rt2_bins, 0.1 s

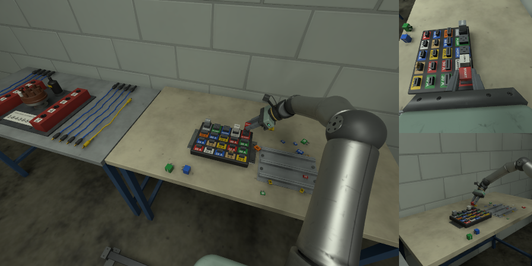R 691 127 89, 0 71 -71, 100 -1 0, 27. Base. Camera 10 172 688, 67 20 -71, 28 -96 0

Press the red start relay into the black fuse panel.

0 128 128 127 128 128 128 255 128 128 128
